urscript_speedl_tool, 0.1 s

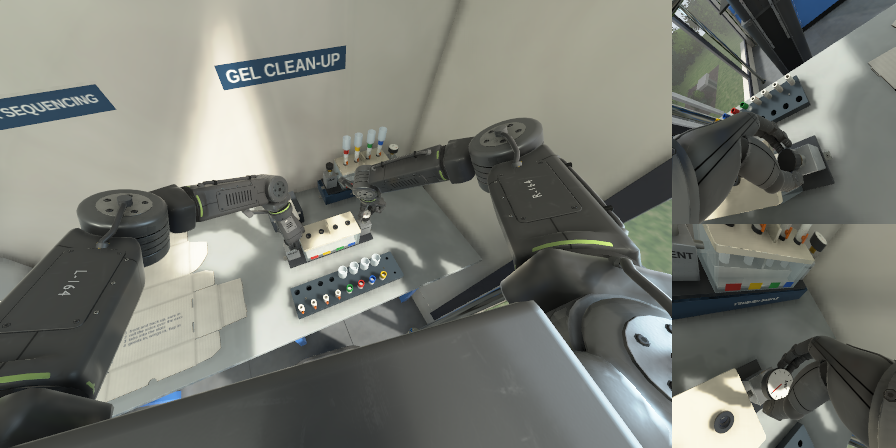R 102 618 453, -18 96 -20, 66 27 70, 43, tips 13 11 105, 20 66 105, 5 67 105, -8 35 48, -18 34 44. L -150 620 351, -18 96 22, -60 -28 75, 33, tips 13 -15 105, 20 -61 106, 5 -61 105, -9 -36 48, -19 -35 44. Base. Head -14 56. Camera 1531, 0 83 56, 100 0 0

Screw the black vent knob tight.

speedl(in_tool([0.006, 0.001, 0.000, 0.00, -0.57, -1.98]), a=5) # right
rq_move(118) # right
set_thumb([0.000, 0.000, 0.000]) # right
set_index([0.000, 0.000, 0.000]) # right
set_middle([0.000, 0.000, 0.000]) # right
set_ring([0.000, -0.005, 0.023]) # right
set_little([0.004, -0.009, 0.013]) # right
speedl(in_tool([-0.009, 0.002, -0.004, -0.03, 0.59, -1.94]), a=5) # left
rq_move(152) # left
set_thumb([0.000, 0.000, 0.000]) # left
set_index([0.000, 0.000, 0.000]) # left
set_middle([0.000, 0.000, 0.000]) # left
set_ring([0.000, 0.002, 0.019]) # left
set_little([0.000, 0.000, 0.000]) # left
set_base([0.000, 0.000, 0.00])
set_head([0.00, 0.00])
